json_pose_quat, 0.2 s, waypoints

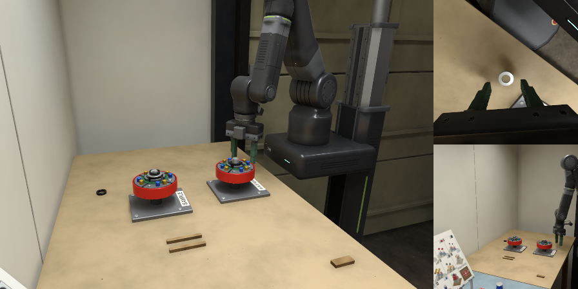R 317 28 45, 0 0 -100, -64 77 0, 56. Base. Camera 691 882 395, -30 -90 -31, -95 31 1
{"arm": {"position": [0.317, 0.028, 0.045], "rotation": [0.001, -0.342, 0.940, -0.001], "gripper": 0.056}, "base": [0.000, 0.000, 0.000]}

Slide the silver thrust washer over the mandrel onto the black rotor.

{"arm": {"position": [0.317, 0.028, 0.033], "rotation": [0.001, -0.343, 0.939, 0.000], "gripper": 0.052}}
